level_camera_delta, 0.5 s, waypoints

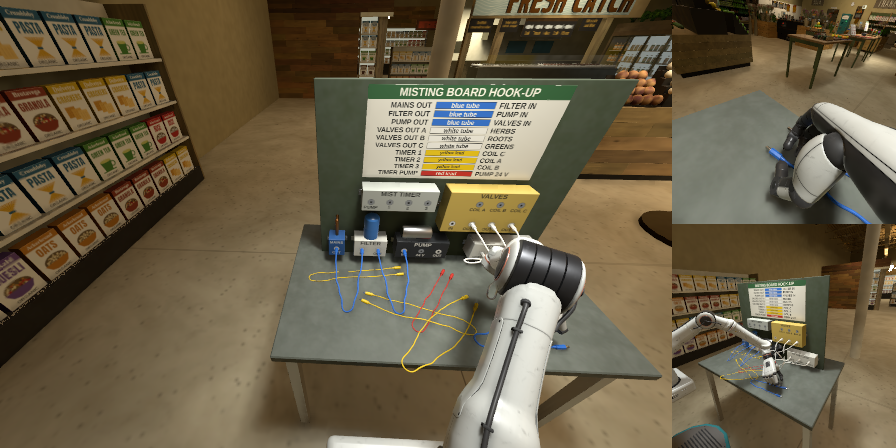R 701 771 491, 42 88 20, 43 0 -90, 11, tips 24 44 154, 25 90 156, 9 62 105, -14 57 94, -30 55 85. Base. Camera 1584, 0 59 81, 100 0 0

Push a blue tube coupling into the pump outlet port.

R523517494501480500505t500497500i499503500m500500500r500500499l500500500 B500500500
